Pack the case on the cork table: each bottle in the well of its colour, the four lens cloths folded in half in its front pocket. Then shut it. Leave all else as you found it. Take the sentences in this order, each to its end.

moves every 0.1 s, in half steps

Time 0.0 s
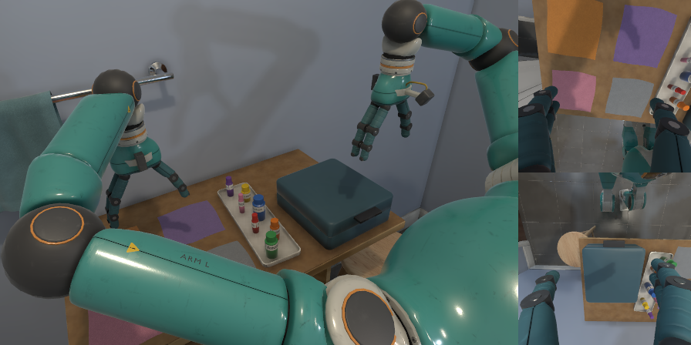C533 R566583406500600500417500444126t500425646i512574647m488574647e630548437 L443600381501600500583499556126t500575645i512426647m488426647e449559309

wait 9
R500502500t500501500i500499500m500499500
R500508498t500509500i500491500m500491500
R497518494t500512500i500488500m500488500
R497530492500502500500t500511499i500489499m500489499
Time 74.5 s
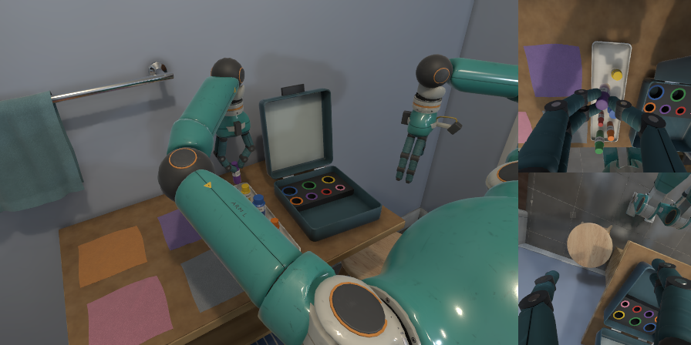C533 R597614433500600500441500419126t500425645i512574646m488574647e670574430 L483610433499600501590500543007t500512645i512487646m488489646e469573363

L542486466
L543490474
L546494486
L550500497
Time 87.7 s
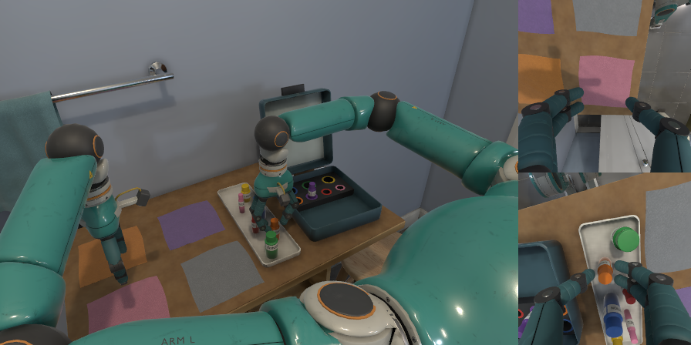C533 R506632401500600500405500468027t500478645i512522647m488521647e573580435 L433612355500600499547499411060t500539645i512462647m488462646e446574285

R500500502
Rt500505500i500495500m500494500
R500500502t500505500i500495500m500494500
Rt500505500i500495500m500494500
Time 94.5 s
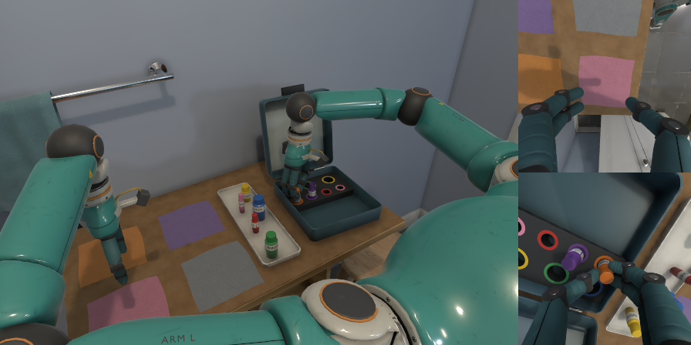C533 R522632433496600496438495421009t500486645i512513646m488512647e598583448 L433612355500600499547499411060t500539645i512462647m488462646e446574285

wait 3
Rt500505498i500495498m500495498
Rt500499500i500499500m500499500
Rt500498500i500502500m500502500
Rt500498500i500503500m500503500
Rt500497500i500504500m500504500
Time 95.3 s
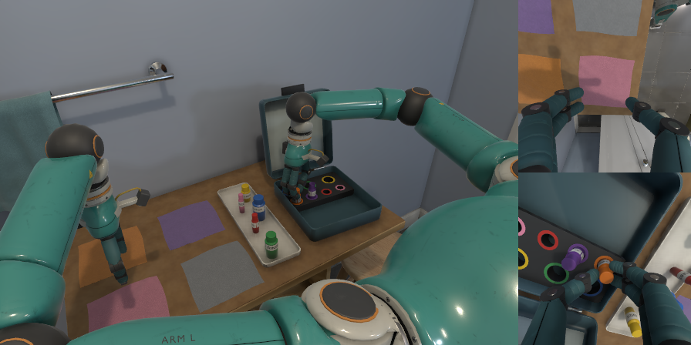C533 R522632433496600496438495421014t500484645i512515646m488514647e598583448 L433612355500600499547499411060t500539645i512462647m488462646e446574285

Rt500494500i500506500m500508500
Rt500495500m500506500
Rt500497500i500503500
hold
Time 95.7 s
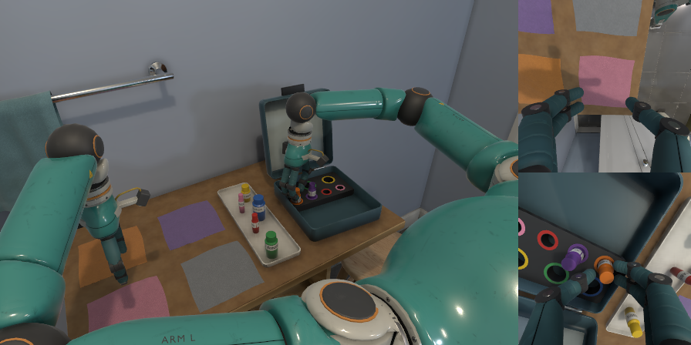C533 R522632433496600496438495421025t500478645i512520646m488521647e598583448 L433612355500600499547499411060t500539645i512462647m488462646e446574285

hold
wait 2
R500488500
R500474500
R500460500
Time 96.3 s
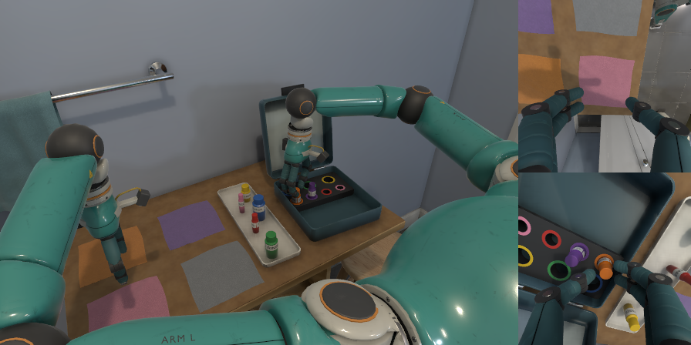C533 R522628433496600496438495421025t500478645i512520646m488521647e598582447 L433612355500600499547499411060t500539645i512462647m488462646e446574285

R498454498500502500500m500499499
R486460488502508498500t500504499i500497499m500496499
R475470477502516498500t500500501i500500501m500499500
R465482468502520498500t500504499i500497499m500497499
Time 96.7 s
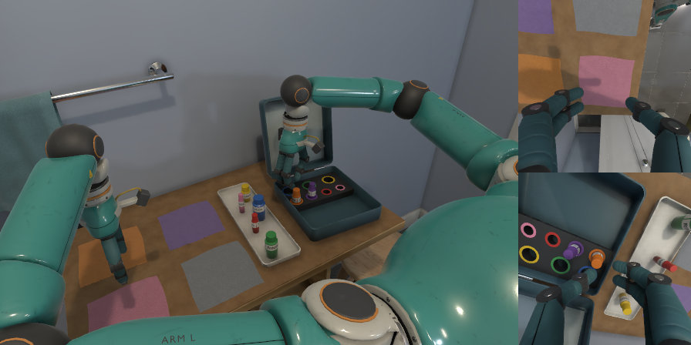C533 R519620430497600497432496427022t500480645i512520647m488519646e594577445 L433612355500600499547499411060t500539645i512462647m488462646e446574285

R459488465502524498500t500499500i500500501m500501500
R456492462502526498500e452482474
R456494462500526498500m500501501
R456498462500526500500
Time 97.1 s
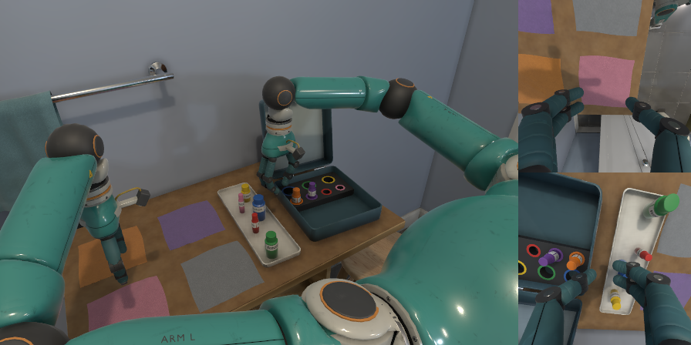C533 R509619421498600498419498441023t500480645i512519647m488520647e583574440 L433612355500600499547499412060t500539645i512462647m488462646e446573285

R456506462502526500500
R456508462502526498500
R458510461502524498500
R461512465502522500500
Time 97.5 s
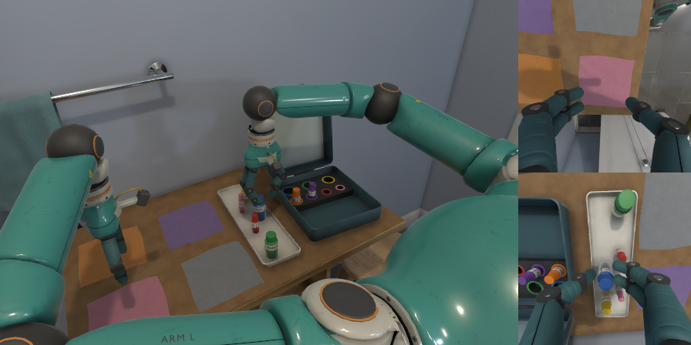C533 R500621413500600500409500458023t500479645i512519647m488519647e572574433 L433612355500600499547499411060t500539645i512462647m488462646e446573285

R466510470500520500500
R475508477500516500500
R481506482500510500500
R491502491500506500500
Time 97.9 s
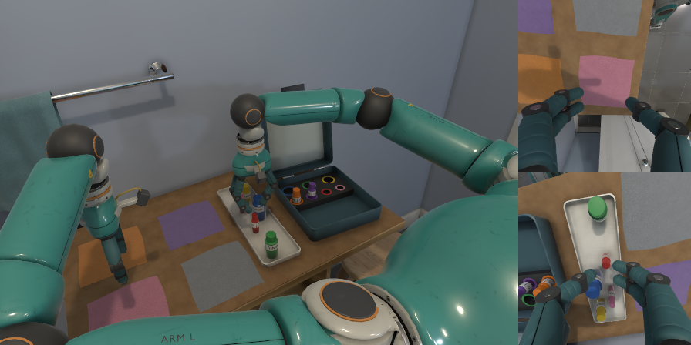C533 R494622408500600500405500468023t500479645i512519647m488519647e566575428 L433612355500600499547499411060t500539645i512462647m488462646e446573285

hold
hold
R500504500
R498510498e502498500
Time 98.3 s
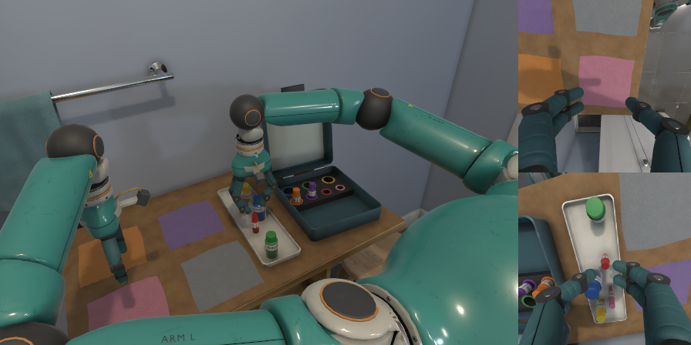C533 R494623408500600500405500468023t500479645i512519647m488519647e565575428 L433612355500600499547499411060t500539645i512462647m488462646e446573285

R498518498
R500520498
R500524498500498500500
R498524498
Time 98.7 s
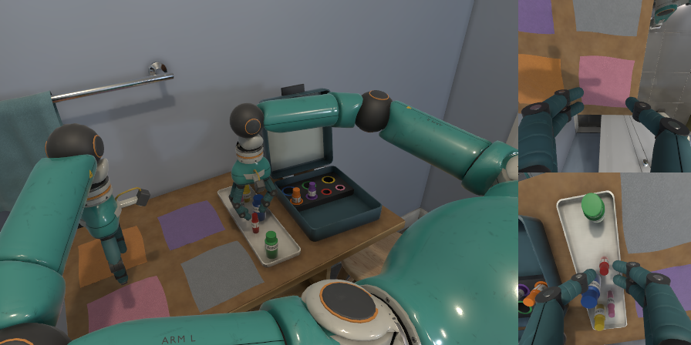C533 R494628408500600500405500468023t500479645i512519647m488519647e565577428 L433612355500600499547499411060t500539645i512462647m488462646e446574285

R498522498
R500520498
R500516500
R500510500
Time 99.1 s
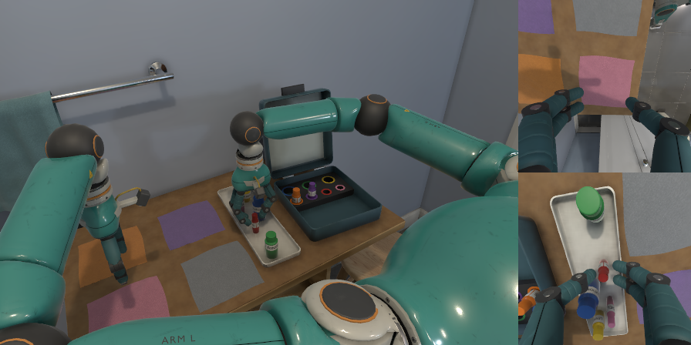C533 R494632408500600500405500468023t500479645i512519647m488519647e565579429 L433612355500600499547499411060t500539645i512462647m488462646e446574285

R500506500
hold
hold
hold
R502498502
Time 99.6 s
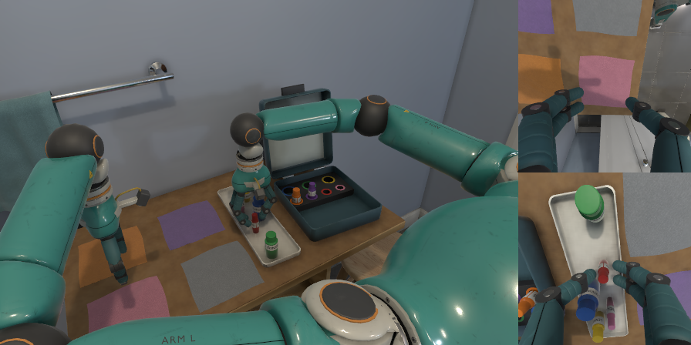C533 R494632408500600500405500467023t500479645i512519647m488519647e565579429 L433612355500600499547499411060t500539645i512462647m488462646e446574285

R505498503t500503501i500494500m500495500
R505500503t500504501m500494500
R505502503t500504500i500493499m500494499
Rt500506500i500493500m500494500
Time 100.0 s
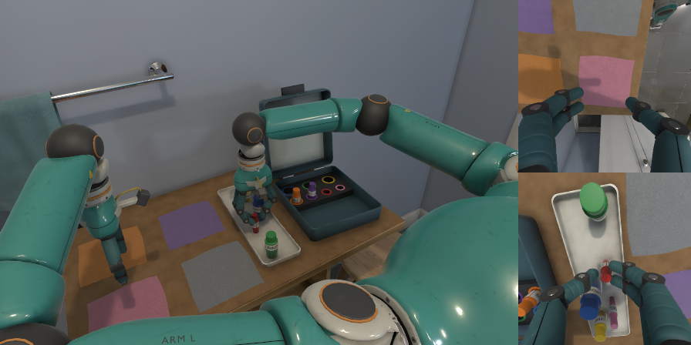C533 R495632408500600500405500468013t500483646i512513647m488514647e566579430 L433612355500600499547499411060t500539645i512462647m488462646e446574285

Rt500506500i500494500m500495500
Rt500505500i500494500m500495500
Ri500494500m500494500
Rt500505498i500496498m500496498
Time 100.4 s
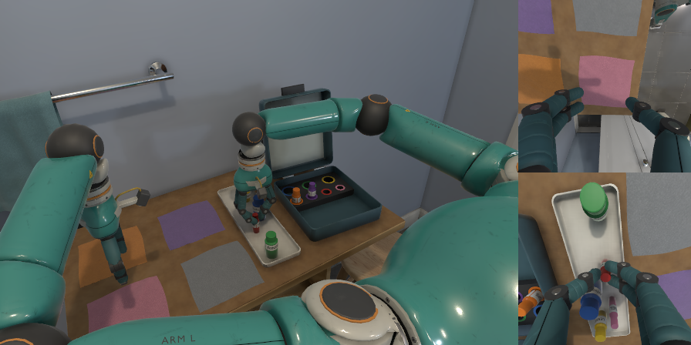C533 R495632408500600500405500468005t500487646i512507648m488510648e566579430 L433612355500600499547499411060t500539645i512462647m488462646e446574285

R500500500t500510495i500494496m500493496
Rt500514493i500492495m500491495
hold
Rt500512495m500489496
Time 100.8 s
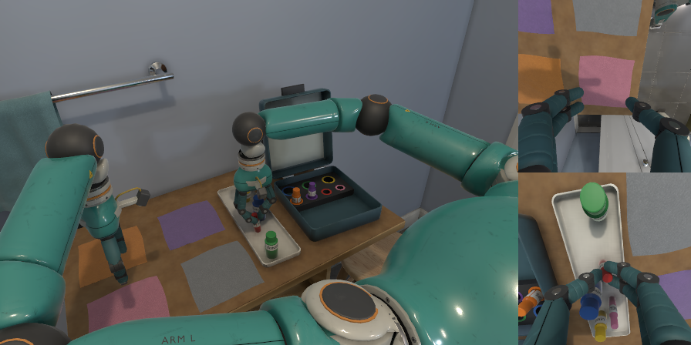C533 R495632408500600500405500467002t500489645i512507646m488510647e566579430 L433612355500600499547499411060t500539645i512462647m488462646e446574285

Rm500489495
hold
hold
R500488500
R500476500
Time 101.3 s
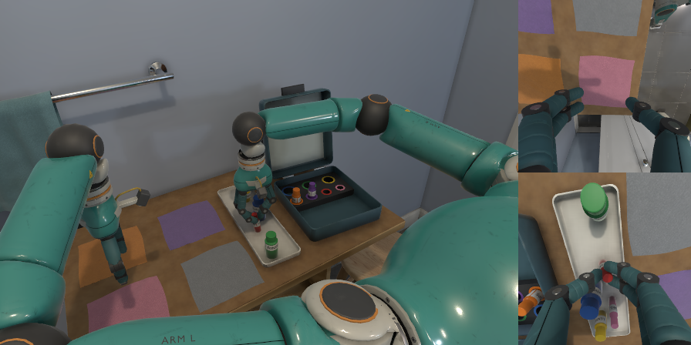C533 R495631408500600500405500467002t500490645i512507646m488510647e566579430 L433612355500600499547499411060t500539645i512462647m488462646e446574285

R500462500
R500454500
R500448500
R502446502e503468492
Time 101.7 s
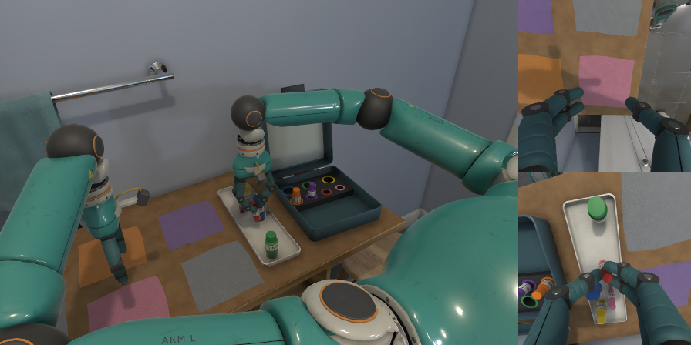C533 R495622408500600500405500468002t500490645i512507646m488510647e566574428 L433612355500600499547499411060t500539645i512462647m488462646e446574285

R509452507e510466497
R520460513e519474507
R531472520
R540478527500498500500
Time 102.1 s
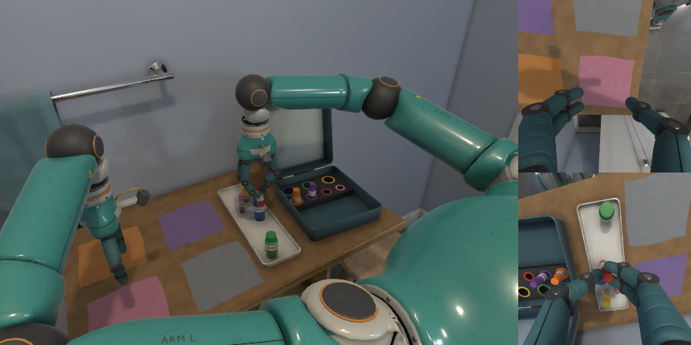C533 R499613411500600500405500467002t500490645i512507646m488510647e570569430 L433612355500600499547499411060t500539645i512462647m488462646e446573285

R544482528
R544484528500498500500
R545490530m500488495
R545496530500498500500
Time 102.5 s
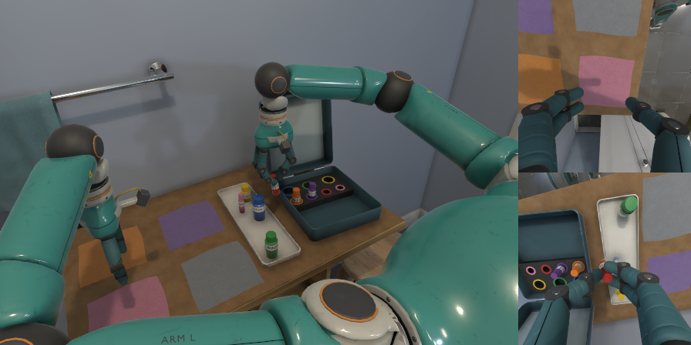C533 R509609417500600500406500466002t500490645i512507646m488510647e579568436 L433612355500600499547499411060t500539645i512462647m488462646e446573285

R545500530
R547500530
R547502530500498498500e547500522
R547502530e549498519
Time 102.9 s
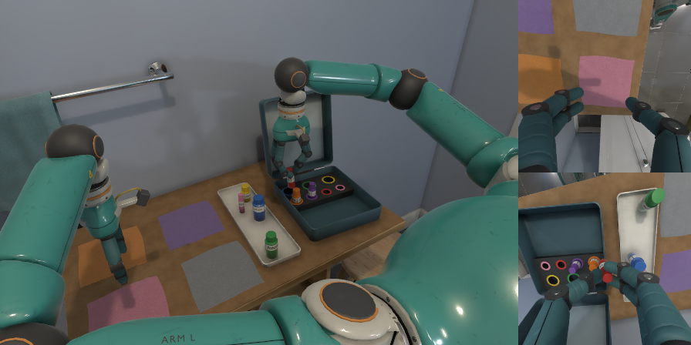C533 R519609424500600500406500465002t500490645i512507646m488510647e590569442 L433612355500600499547499411060t500539645i512462647m488462646e446574285

R547502530500498500500
R547502530500498500500
R545500532500498498500
R545502530500498498500
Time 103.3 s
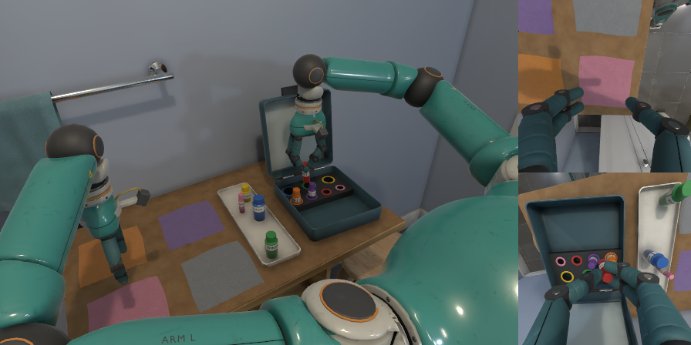C533 R529610430500600500407500463002t500490645i512507646m488510647e600570445 L433612355500600499547499411060t500539645i512462647m488462646e446574285

R545506530500498500500
R545510530
R544516528
R542522527500498500500
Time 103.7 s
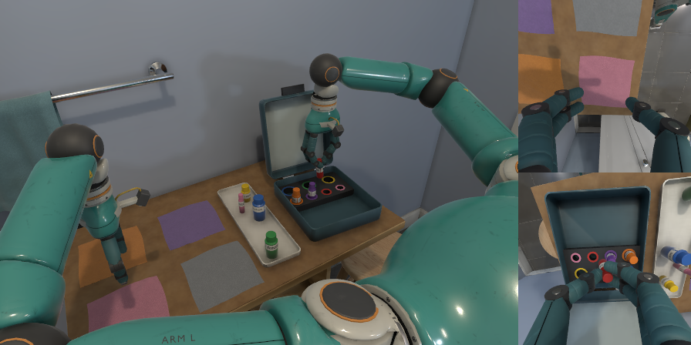C533 R539612437500600500407500463002t500490645i512507646m488510647e611572448 L433612355500600499547499411060t500539645i512462647m488462646e446574285

R536528523t500510496i500492497m500487494e543510506
R529530518e535506503
R518536512
R507538505
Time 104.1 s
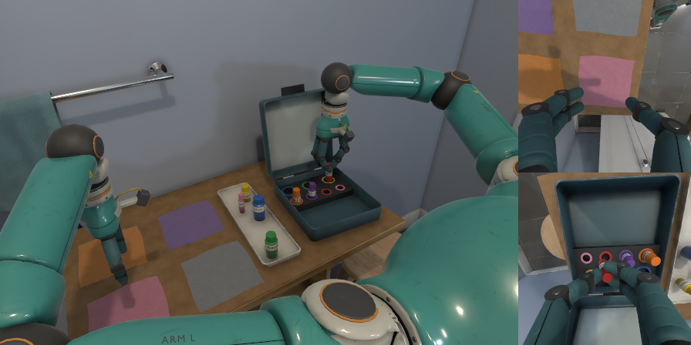C533 R546619441500600500408500462002t500489645i512507646m488510647e619575449 L433612355500600499547499411060t500539645i512462647m488462646e446574285

R500532500
R500524500
R500512500
R500504500
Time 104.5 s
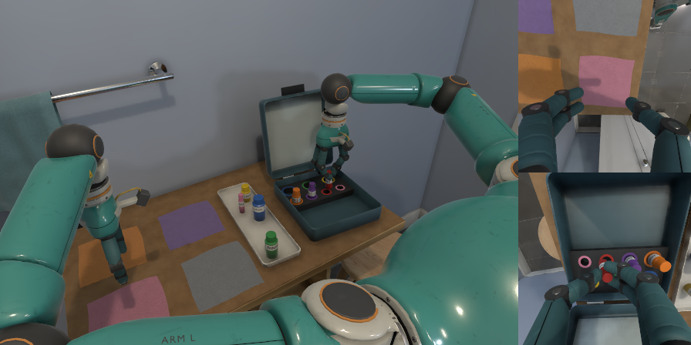C533 R546624441500600500408500462002t500489645i512507646m488510647e619577449 L433612355500600499547499411060t500539645i512462647m488462646e446574285

hold
hold
R500500500498500502500
R500502502493500509500
R501502504491500511500
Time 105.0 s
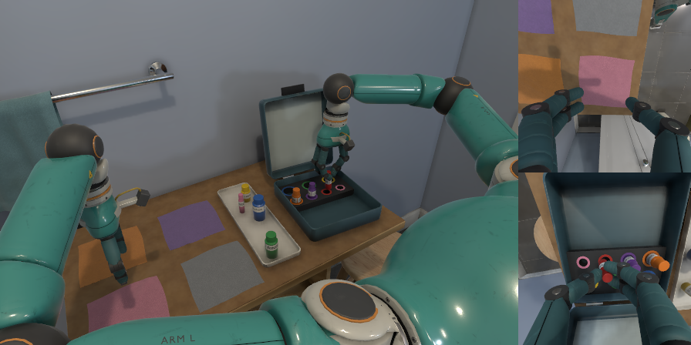C533 R546625441495600497408495462002t500489645i512507646m488510647e621578450 L433612355500600499547499411060t500539645i512462647m488462646e446574285

R499502504491500511500
R498506502493500509500
R500506500
R500508500
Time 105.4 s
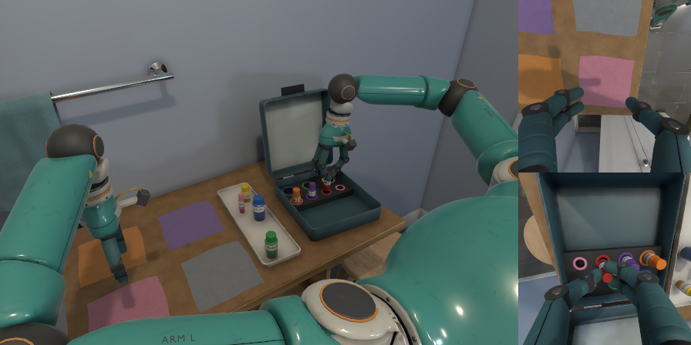C533 R546626442490599494408489462002t500489645i512507646m488510647e625580450 L433612355500600499547499411060t500539645i512462647m488462646e446574285

R500510500
R500510500
R500508500
R500508500
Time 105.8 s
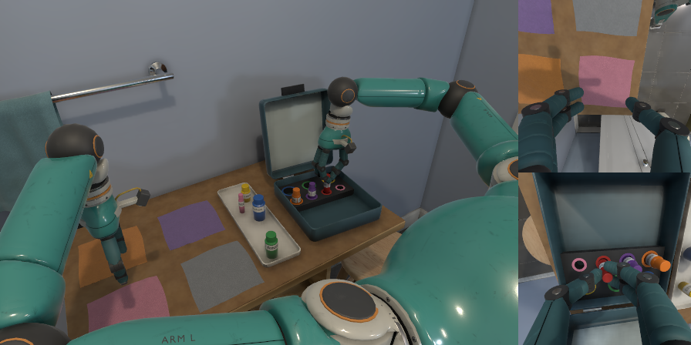C533 R545628442490599494408489462002t500489645i512507646m488510647e625581450 L433612355500600499547499411060t500539645i512462647m488462646e446574285

R500508500
R500508500
R500508500
R500510500
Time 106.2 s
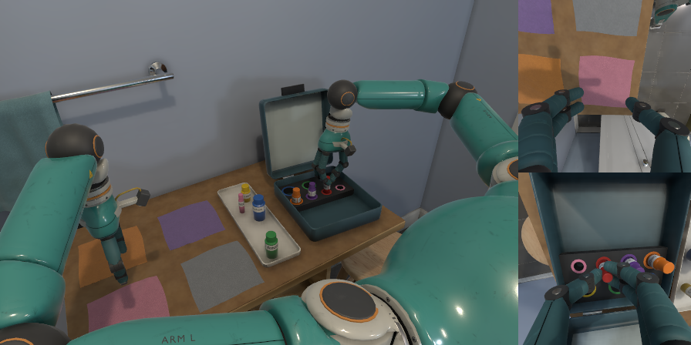C533 R545629442490599494408489462002t500489645i512507646m488510647e625581450 L433612355500600499547499411060t500539645i512462647m488462646e446574285

R500510500
R500510500
R500510500
R500508500
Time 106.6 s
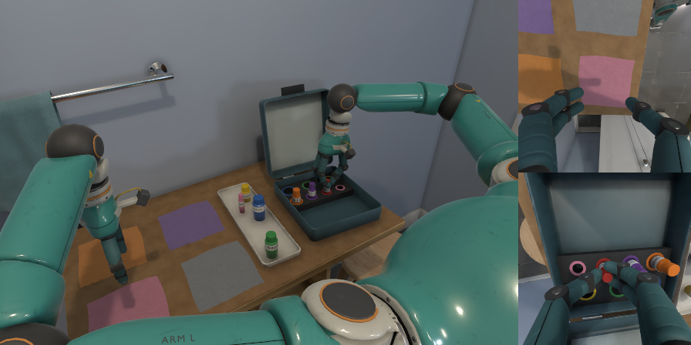C533 R545632442490599494408489462002t500489645i512507646m488510647e625582450 L433612355500600499547499411060t500539645i512462647m488462646e446574285

R500506500
R500506498
R500506498
R500500500
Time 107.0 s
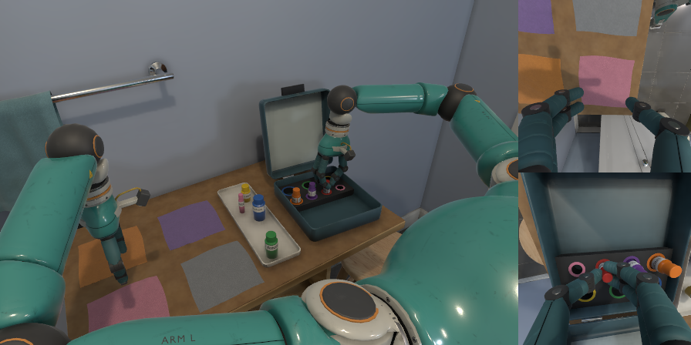C533 R545632442490599494408489462002t500489645i512507646m488510646e625583450 L433612355500600499547499411060t500539645i512462647m488462646e446574285

hold
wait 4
Rt500509497i500494498m500488495
Rt500504499i500498499m500495498
Rt500499500i500501500m500501500
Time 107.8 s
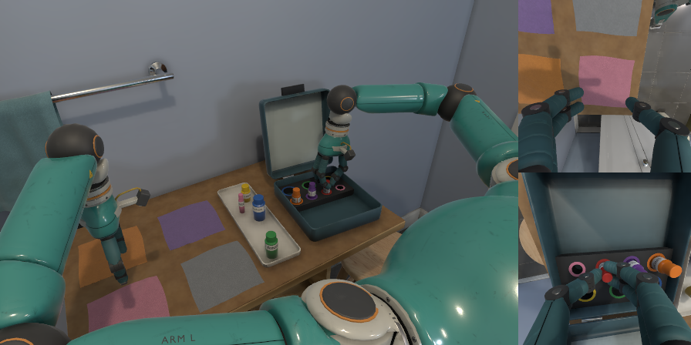C533 R545632442490599494408489462002t500489645i512507647m488510647e625583450 L433612355500600499547499411060t500539645i512462647m488462646e446574285

Rt500498500i500502500m500502500
Rt500497500i500503500m500503500
Rt500496500i500504500m500504500
Rt500494500i500510500m500506500
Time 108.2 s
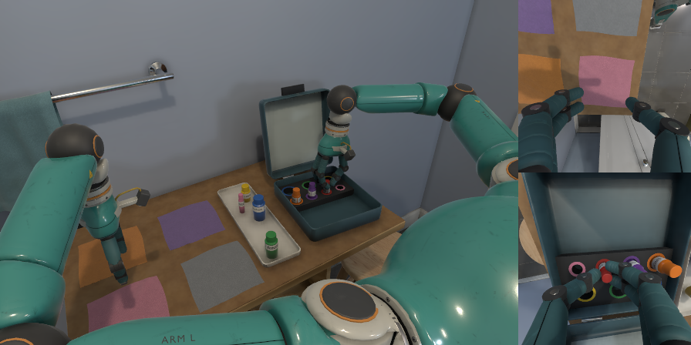C533 R545632442490599494408489462009t500486645i512510647m488514647e625583450 L433612355500600499547499411060t500539645i512462647m488462646e446574285

Rt500496500
Ri500506500m500503500
Ri500502500m500501500
hold
hold
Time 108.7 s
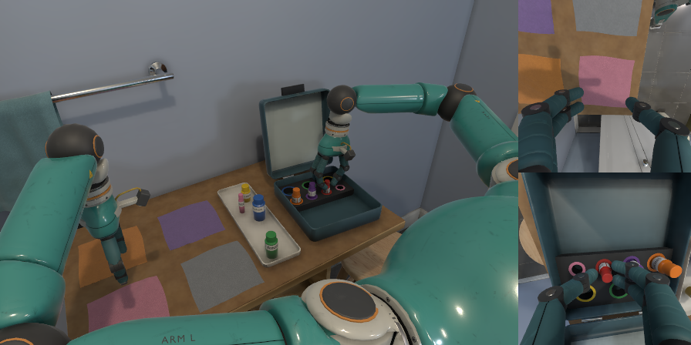C533 R545632442490599494408489462019t500482645i512518647m488518647e625583450 L433612355500600499547499411060t500539645i512462647m488462646e446574285

R500488500
R500476500
R500462500
R496454501t500498500i500501500m500501500
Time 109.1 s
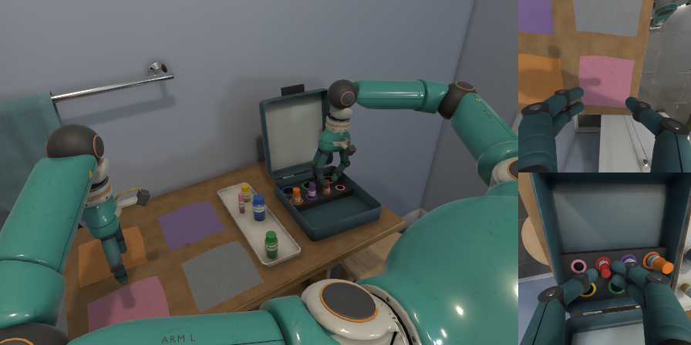C533 R545628441490599494408489462019t500482645i512518647m488518647e625581450 L433612355500600499547499411060t500539645i512462647m488462646e446574285

R485460496500498500500
R471472492500496500500
R456484492500496500500
R446490489502496500500
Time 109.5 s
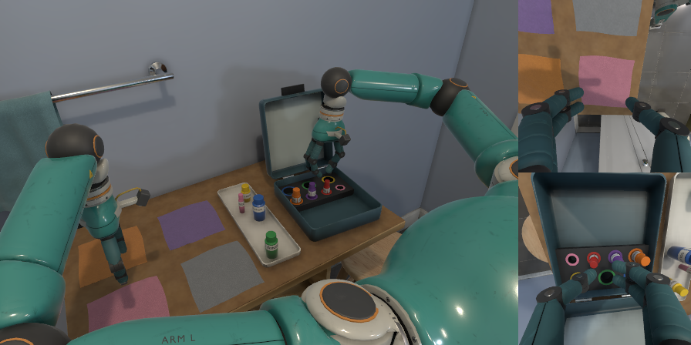C533 R540621440490599493409489460022t500480645i512518647m488519647e618579450 L433612355500600499547499411060t500539645i512462647m488462646e446574285

R444494488502494500500
R444496488e444490492
R446496487500496500500
R444494488502494500500
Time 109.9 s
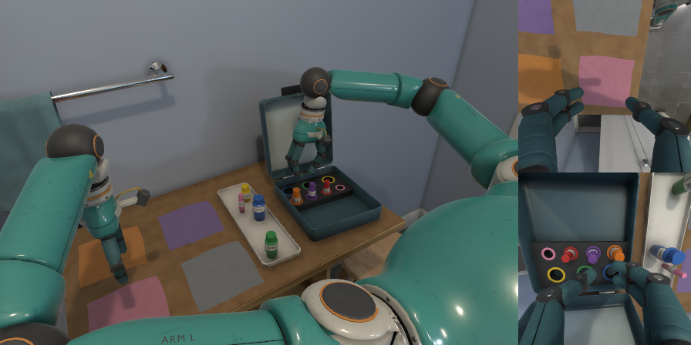C533 R527620438491599494410489457022t500480645i512518647m488519647e605577448 L433612355500600499547499411060t500539645i512462647m488462646e446574285

R444494490502494500500
R444496490502494500500
R446498487
R446502487500496502500
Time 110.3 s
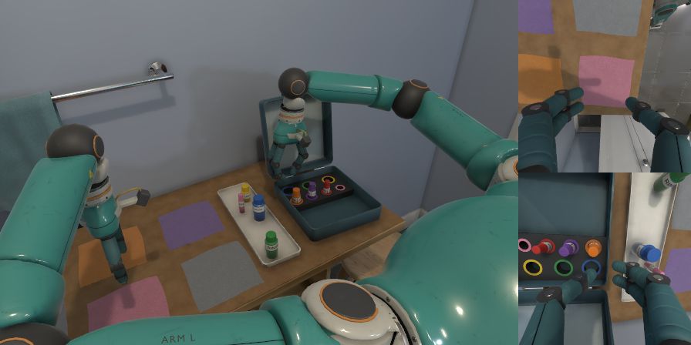C533 R515619435492600494412490453022t500480645i512518647m488519647e592577445 L433612355500600499547499411060t500539645i512462647m488462646e446574285

R444506488500494502500
R444508488502494500500
R444506488502494500500
R446506487
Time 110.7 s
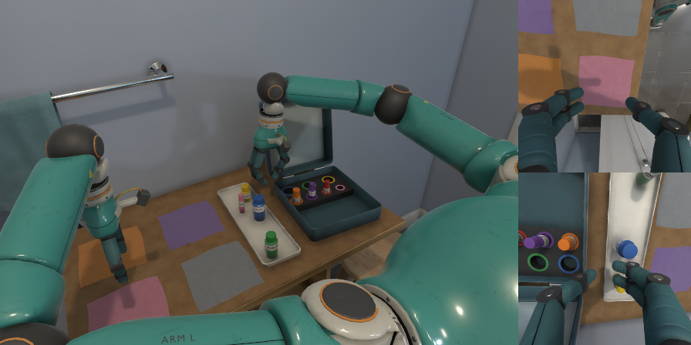C533 R502620433493600494414491449022t500480645i512519647m488519647e580578439 L433612355500600499547499411060t500539645i512462647m488462646e446574285

R446508489502496502500
R446508489502494502500e449496465
R450506489502494500500e452496462
R456504490e455500464
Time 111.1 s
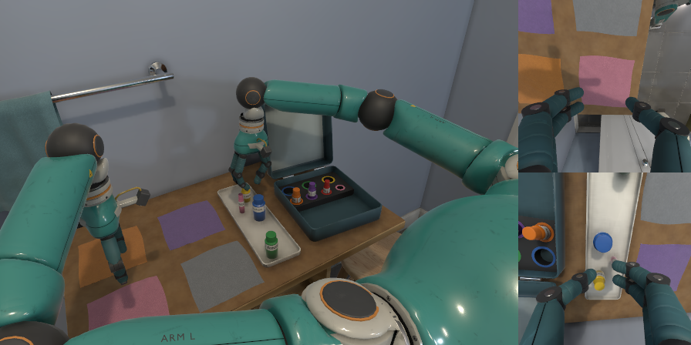C533 R491622430493600495416491446022t500480645i512519647m488519647e568578431 L433612355500600499547499412060t500539645i512462647m488462646e446573285

R467506492500498500500e468502472
R475502495500498502500
R488500498
hold
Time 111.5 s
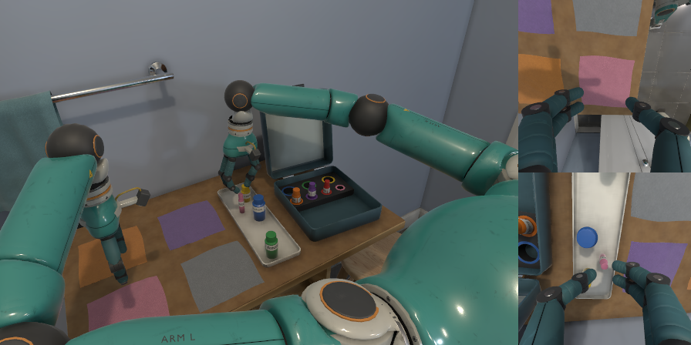C533 R485622429493600495417491445022t500480645i512519647m488519647e563578426 L433612355500600499547499411060t500539645i512462647m488462646e446573285

hold
R500504500
R500510500
R500514500
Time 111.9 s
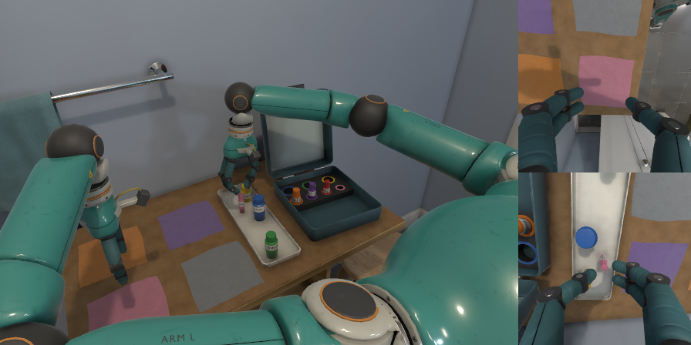C533 R485624429492600495417491445022t500480645i512519647m488519647e563579427 L433612355500600499547499411060t500539645i512462647m488462646e446573285

R500518500502500500500
R500520500
R500522500
R498520500
